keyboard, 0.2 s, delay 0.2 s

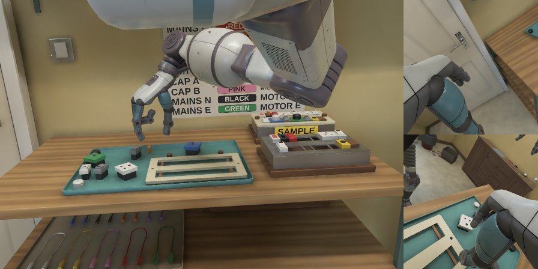R -150 275 926, 0 100 1, -85 0 -52, 36, tips 21 19 154, 21 96 155, 8 54 92. L -793 105 670, -1 100 0, 3 0 -100, 119, tips 21 14 152, 30 -130 154, 6 -130 154. Base. Camera 396, -1 30 95, 100 4 0

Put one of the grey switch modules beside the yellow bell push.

R> a47 f7 s11 q14
